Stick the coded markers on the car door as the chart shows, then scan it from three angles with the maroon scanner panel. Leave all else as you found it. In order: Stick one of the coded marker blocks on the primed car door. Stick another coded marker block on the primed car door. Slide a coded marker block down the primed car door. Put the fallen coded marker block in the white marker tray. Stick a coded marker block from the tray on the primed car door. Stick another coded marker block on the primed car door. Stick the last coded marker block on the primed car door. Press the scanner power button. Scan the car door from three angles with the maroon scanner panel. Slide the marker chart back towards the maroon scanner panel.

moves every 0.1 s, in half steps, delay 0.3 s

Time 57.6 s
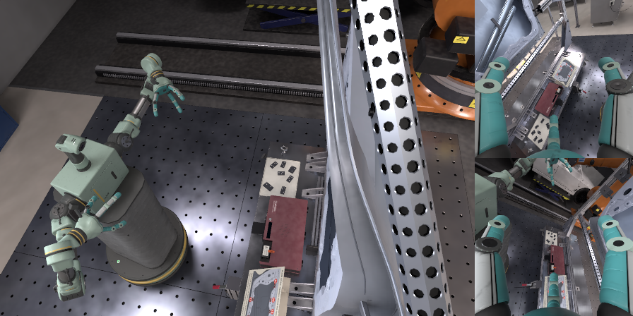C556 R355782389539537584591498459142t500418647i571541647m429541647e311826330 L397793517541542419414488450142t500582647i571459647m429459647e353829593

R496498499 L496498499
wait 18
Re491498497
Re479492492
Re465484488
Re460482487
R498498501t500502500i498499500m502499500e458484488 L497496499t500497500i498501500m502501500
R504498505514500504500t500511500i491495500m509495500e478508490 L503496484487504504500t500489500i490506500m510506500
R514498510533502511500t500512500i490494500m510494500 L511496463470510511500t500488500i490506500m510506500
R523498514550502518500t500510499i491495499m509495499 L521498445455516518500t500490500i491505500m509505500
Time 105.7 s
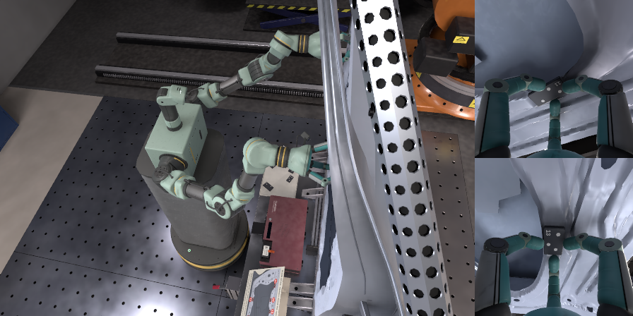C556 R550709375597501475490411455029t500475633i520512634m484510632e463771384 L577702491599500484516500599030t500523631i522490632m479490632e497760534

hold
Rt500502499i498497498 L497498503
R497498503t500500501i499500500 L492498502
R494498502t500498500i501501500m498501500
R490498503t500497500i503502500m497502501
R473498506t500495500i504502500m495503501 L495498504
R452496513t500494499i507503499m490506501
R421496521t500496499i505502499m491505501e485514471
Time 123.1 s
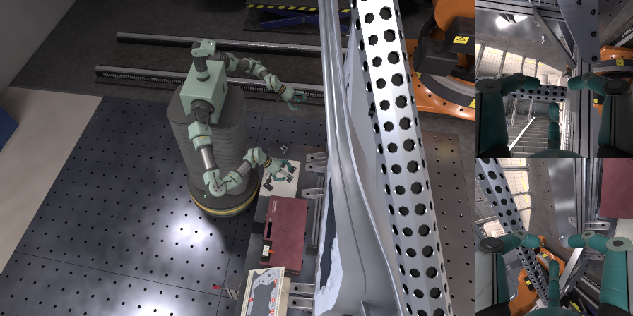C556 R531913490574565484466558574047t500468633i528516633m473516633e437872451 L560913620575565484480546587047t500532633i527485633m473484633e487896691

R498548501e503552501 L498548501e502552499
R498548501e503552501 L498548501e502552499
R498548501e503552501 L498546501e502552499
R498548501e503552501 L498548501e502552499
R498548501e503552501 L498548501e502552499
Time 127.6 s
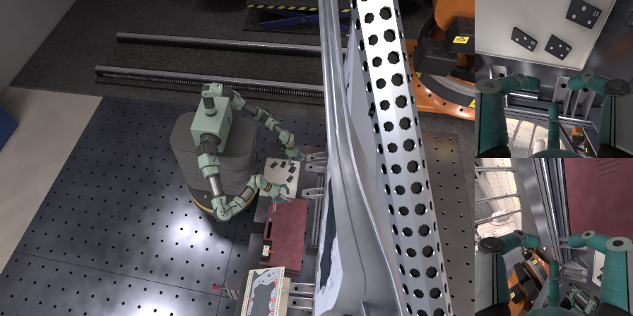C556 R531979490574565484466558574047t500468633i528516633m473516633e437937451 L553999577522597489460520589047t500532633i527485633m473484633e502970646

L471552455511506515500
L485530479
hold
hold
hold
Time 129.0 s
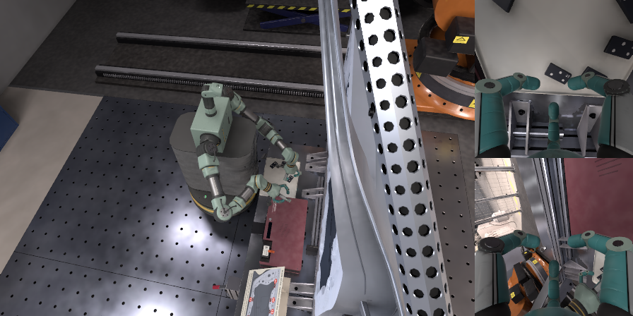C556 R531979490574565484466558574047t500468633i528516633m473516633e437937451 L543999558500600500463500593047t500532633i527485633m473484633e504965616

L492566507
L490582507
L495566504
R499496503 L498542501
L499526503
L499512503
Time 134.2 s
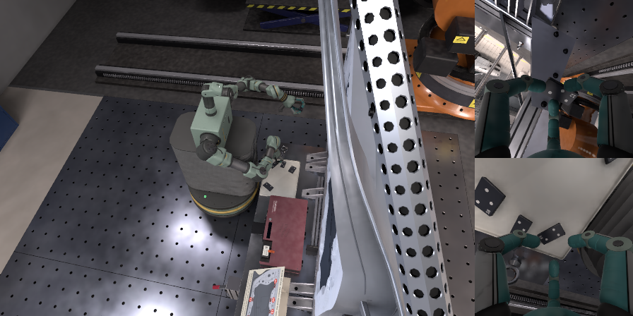C556 R515999589500600500404500529047t500468633i528516633m473516633e489959525 L567966655575564483457567561032t500526633i520489632m479488633e474949710

hold
hold
R501498497 L497496497
hold
hold
hold
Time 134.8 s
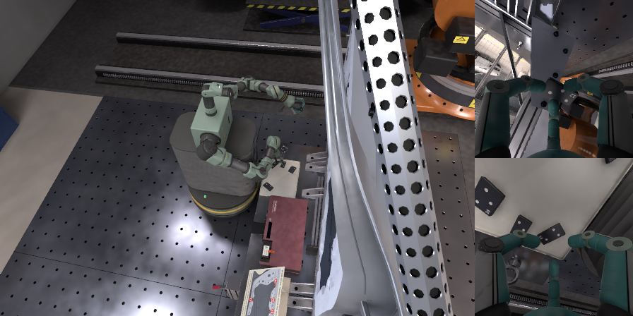C556 R515999589500600500404500530047t500468633i528516633m473516633e488959525 L567966655575564483457567561032t500526633i519489632m479488633e474949710

hold
R494536502
R490570503 Li500501499
R488586502
R492568500499502498500
R496542499
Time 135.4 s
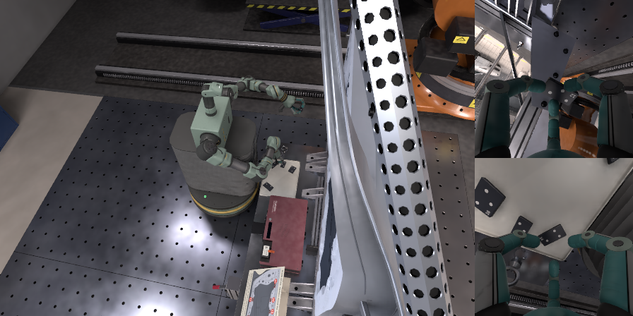C556 R515999589500600500404500530047t500468633i528516633m473516633e488959525 L567966655575564483457567561032t500526633i519489632m479488633e474949710

R498526501
hold
hold
hold
hold
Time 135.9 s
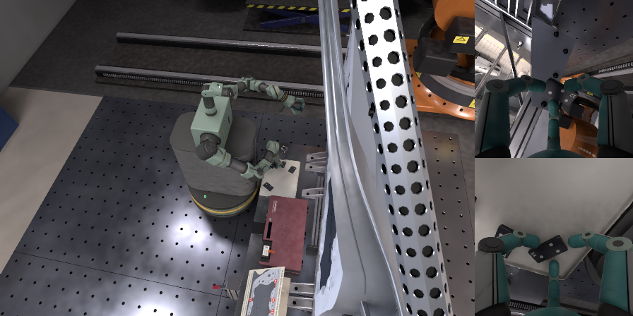C556 R514999589500600500405500530047t500468633i528516633m473516633e483965529 L567966655575564483456567561032t500526633i520490632m479488633e474949710

R499498498t500504500i496498500m504497500
hold
Ri495497500m504497500
Rt500506500i495497500m504498500
Ri495497500m504498500
Rt500505500i495497500m505498500
Rt500500499i498499499m502499499
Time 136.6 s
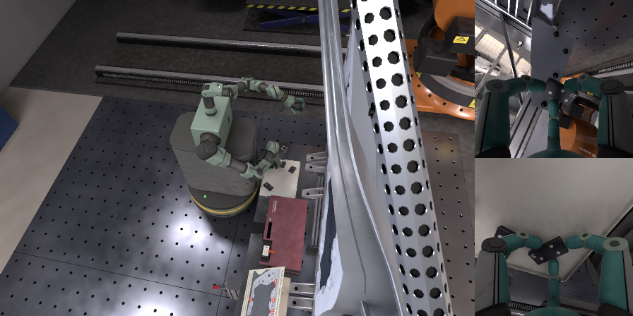C556 R514999589500600500405500530038t500472633i523513633m477513633e483966529 L567966655575564483456567561032t500526633i520490632m479488633e474949710

Rt500502498i496497497m504497497
hold
Rt500504498i495498498m505496498
R498492501m505496498
R498484501i496498498
R500466500m505496497
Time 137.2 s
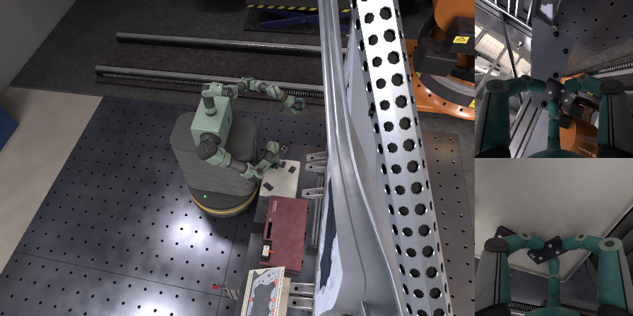C556 R514999589500600500405500530033t500475633i520511632m479512633e483966529 L567966655575564483456567561032t500526633i520490632m479488633e474949710

R499446498i498499499m504496497
R501418496t500503499i499499500
R503394489502506499500m503496498
R514392471503518495500t500503498e529458451
R524418449508536491500t500504498i498499499m504496497
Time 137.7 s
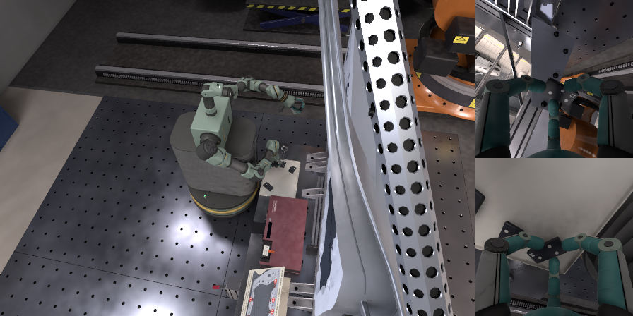C556 R514999589501600500405501530032t500475633i519511632m479512633e484964528 L567966655575564483456567561032t500526633i520490632m479488633e474949710

R534448427510552486500m504495497
R538468413512560484500
R540468406513562481500t500503498i499500499m503496497
R539466402513562481500i499500500
R537462396512562479500
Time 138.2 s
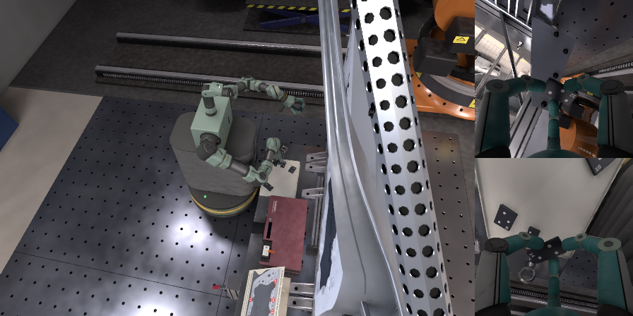C556 R519999581507600503413504549032t500475633i519511632m479512633e488958516 L567966655575564483457567561032t500526633i520490632m479488633e474949710

R534458395512562479500
R531454392514560477500
R528448389514560477500
R527442385515558474500e444490415
R523436384514558472500
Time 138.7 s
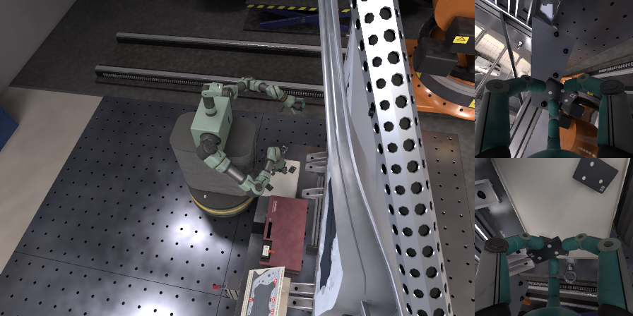C556 R527999560523597506444508583032t500475633i519511633m479512633e482956496 L567966655575564483457567561032t500526633i520490632m479488633e474949710

R518430383516558470500
R516424382515558468500
R512418383515556468500
R505412383515554466500
R500404385516552464500t500504498i499499499m504496498
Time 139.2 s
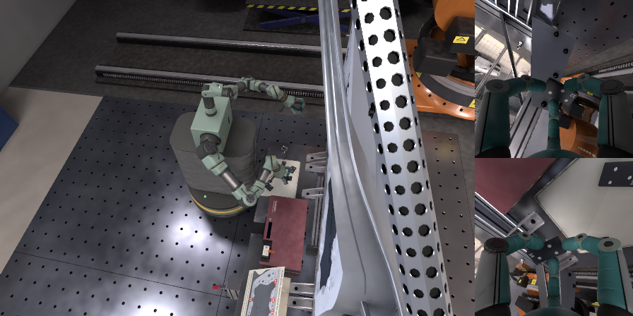C556 R533999537543590502485505599032t500475633i519511633m479512633e471953478 L567966655575564483457567561032t500526633i520490632m479488633e474949710

R493396385517550459500
R489390390517548459500t500503498i500499500
R484386394516546457500
R485402417514536464500
R488436447507522477500
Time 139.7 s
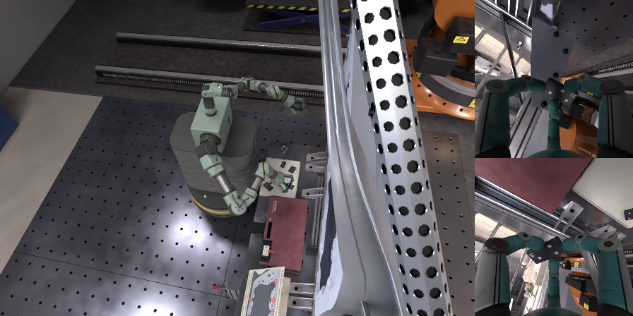C556 R534979510565575491526490596032t500475633i519511632m479512633e453945460 L567966655575564483457567561032t500526633i520490632m479488633e474949710

hold
hold
hold
hold
hold
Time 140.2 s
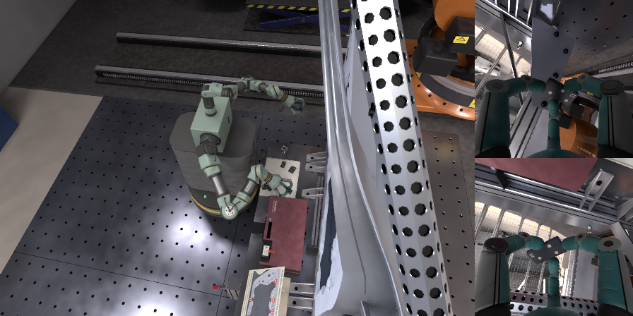C556 R532966499574565483538479590032t500474633i520511633m479512633e446941455 L567966654575564483457567561032t500526633i520490632m479488633e474949710

hold
B500498500
B500492500
B500482500
B500472500
B500463500
B501454500
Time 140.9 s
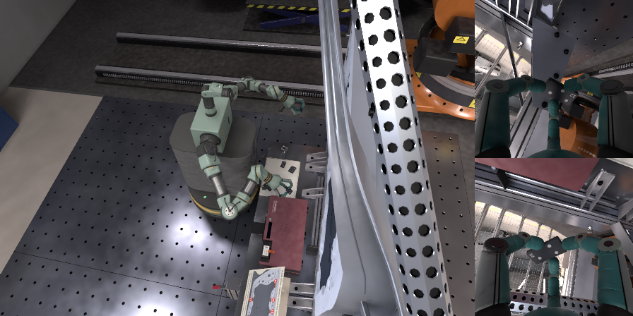C556 R532966497574565483538480590032t500474633i520511633m479512633e445941454 L567966653575564483456567560032t500526633i520490632m479488633e474949709

B501446500
B501439499
B500434499
B500430499
B500426500
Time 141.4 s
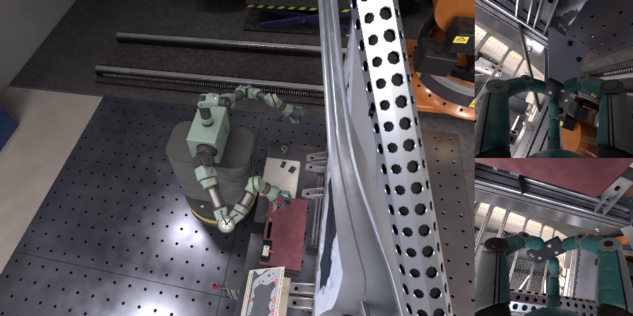C556 R528966476574565483538480590032t500474633i520511633m479512633e441941435 L563966632575564483457567561032t500526633i520490632m479488633e470949690

B501424500
B501423500
B501425499
B500427499
B500430499
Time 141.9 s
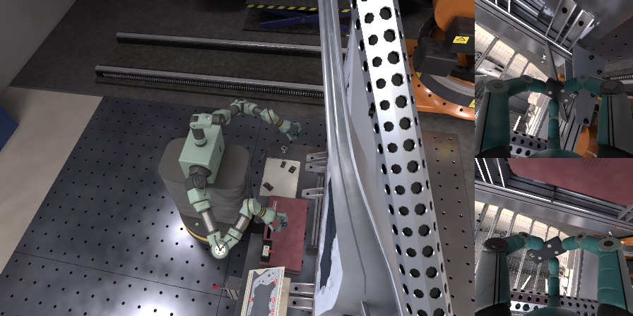C556 R520966441574565483538479590032t500474633i520511633m479512633e434941401 L555966597575564483457567561032t500526633i520490632m479488633e463949656

B500434500
B501440500
B501448500
B500456499
B500465500
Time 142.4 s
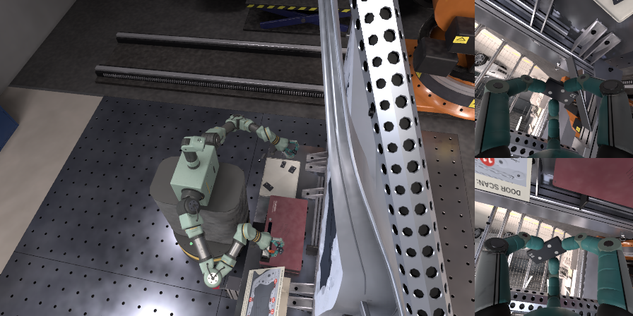C556 R512966406574565483539479590032t500474633i520511633m479512633e426941366 L547966562575564483457567561032t500526633i520490632m479488633e455949621

B500474500
B500484500
B500493500
hold
hold
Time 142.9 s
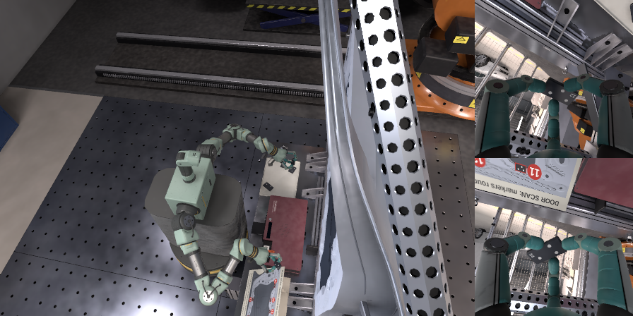C556 R508966388574565483539479590032t500474633i520511633m479512633e421941346 L544965544575564483457566561032t500526633i520490632m479488633e451949601

hold
hold
hold
R498496501 L498496501
R498490501e503494501 L498490501e501494497
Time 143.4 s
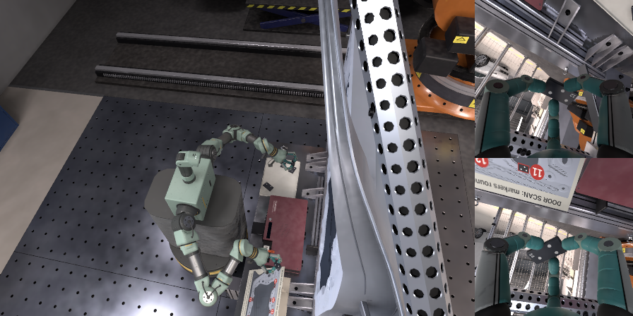C556 R508966388574565483539480590032t500474633i520511633m479512633e421941344 L543966543575564483457567561032t500526633i520490632m479488633e451949599

R498482501e503486501 L498482501e501488497
R500474500e501476502 L498474501e501478497
R500466500e500468500 L498466501e501470497
R498458501e500460500 L497458499e501462497
R498450501e500452500 L497450499e503452497
R498442501e500446500 L497442499e504446499
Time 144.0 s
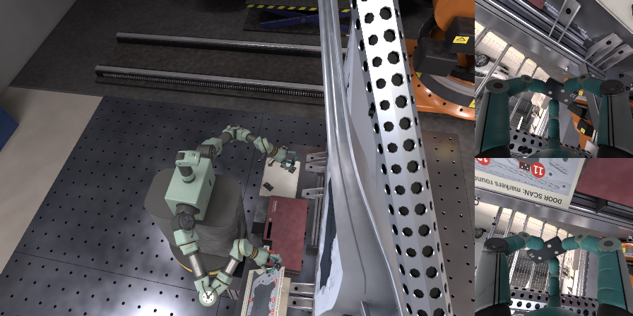C556 R508964388574565483539480590032t500474633i520511633m479512633e421939344 L543964543575564483457567561032t500526633i520490632m479488633e451947599

R497434499e502442499 L500434500e506440500
R497430499e504440499 L500430500e506438500
R497432499e504440499 L498432501e506440500
R498438501e503444501 L498438501e504444499
R498442501e503444501 L498440501e504446499
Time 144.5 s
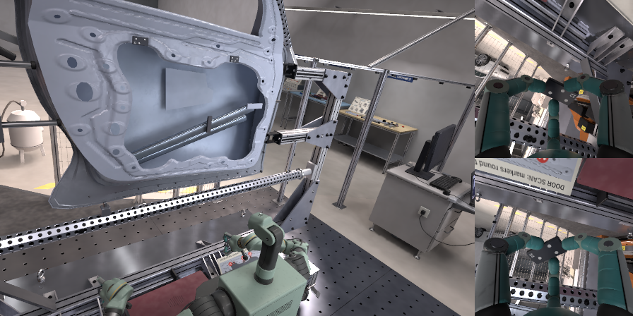C522 R526769581455565562412479457032t500474633i520511633m479512633e621744558 L398769486455564562493567426032t500526633i520490632m479488633e432752383

R501444498e498448499 L501444498e501448503
R501444498e498446499 L503444499e501448503
R501444498e498446499 L503444499e501448503
R501442498e497444501 L503440499e500446504
R501444498e497446501 L501442498e500448504
